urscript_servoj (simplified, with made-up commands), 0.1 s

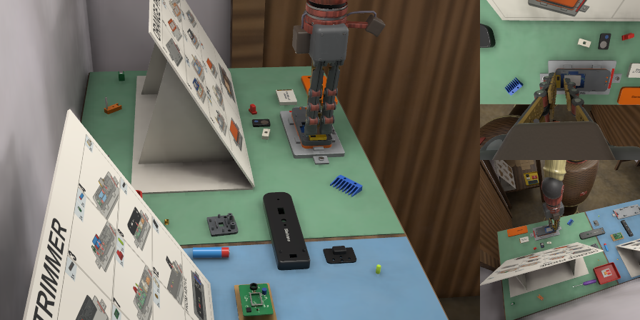R joints 45 14 41 99 1 26 -36, 371 -343 860, 0 1 -100, -18 -98 -1, 16. Torso joints 250. Base. Camera 839 571 1418, -29 -80 -53, -94 33 2
servoj([0.7920, 0.2436, 0.7190, 1.7205, 0.0092, 0.4604, -0.6201])
rq_move(225)
set_torso([0.250])
set_base([0.000, 0.000, 0.0000])

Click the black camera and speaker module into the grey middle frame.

servoj([0.8100, 0.2750, 0.6853, 1.6648, 0.0036, 0.5210, -0.9294])
rq_move(180)
set_base([0.000, 0.000, 0.0002])
